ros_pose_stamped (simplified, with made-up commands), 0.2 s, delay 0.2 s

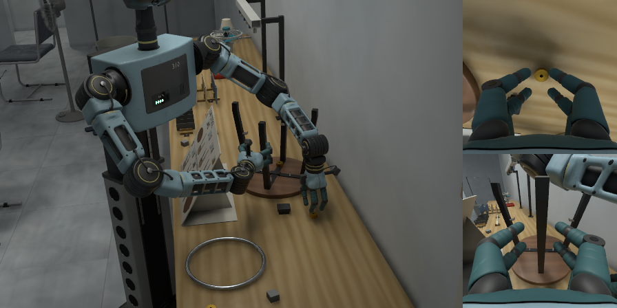R 312 205 221, -34 94 -1, 94 34 1, 46, tips 19 -31 131, 19 31 131, -19 31 131, -19 -31 131. L 510 239 51, 0 0 -100, 82 -58 0, 26, tips 18 21 131, 19 -21 131, -19 -21 131, -19 21 131. Base. Camera 1266 -1073 1025, -57 68 -46, 78 62 -5
right_pose: {position: {x: 0.3116, y: 0.2054, z: 0.2208}, orientation: {x: -0.405, y: -0.585, z: -0.407, w: 0.573}}
right_gripper: {position: 0.0455}
right_thumb: {thumb_x: 0.0186, thumb_y: -0.0310, thumb_z: 0.1312}
right_index: {index_x: 0.0186, index_y: 0.0307, index_z: 0.1307}
right_middle: {middle_x: -0.0186, middle_y: 0.0310, middle_z: 0.1310}
right_ring: {ring_x: -0.0186, ring_y: -0.0312, ring_z: 0.1310}
left_pose: {position: {x: 0.5095, y: 0.2394, z: 0.0508}, orientation: {x: 0.888, y: 0.460, z: -0.001, w: 0.001}}
left_gripper: {position: 0.0265}
left_thumb: {thumb_x: 0.0182, thumb_y: 0.0215, thumb_z: 0.1313}
left_index: {index_x: 0.0186, index_y: -0.0212, index_z: 0.1306}
left_middle: {middle_x: -0.0186, middle_y: -0.0214, middle_z: 0.1308}
left_ring: {ring_x: -0.0186, ring_y: 0.0213, ring_z: 0.1311}
base: {forward: 0.0000, left: 0.0000, turn_left: 0.000}

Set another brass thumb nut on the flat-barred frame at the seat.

right_pose: {position: {x: 0.3107, y: 0.2069, z: 0.2188}, orientation: {x: -0.413, y: -0.574, z: -0.412, w: 0.574}}
right_gripper: {position: 0.0460}
right_thumb: {thumb_x: 0.0186, thumb_y: -0.0315, thumb_z: 0.1312}
right_index: {index_x: 0.0186, index_y: 0.0308, index_z: 0.1307}
right_middle: {middle_x: -0.0186, middle_y: 0.0312, middle_z: 0.1310}
right_ring: {ring_x: -0.0186, ring_y: -0.0314, ring_z: 0.1310}
left_thumb: {thumb_x: 0.0182, thumb_y: 0.0220, thumb_z: 0.1314}
left_index: {index_x: 0.0186, index_y: -0.0211, index_z: 0.1307}
left_middle: {middle_x: -0.0186, middle_y: -0.0215, middle_z: 0.1309}
left_ring: {ring_x: -0.0186, ring_y: 0.0217, ring_z: 0.1311}
base: {forward: 0.0001, left: 0.0000, turn_left: 0.000}
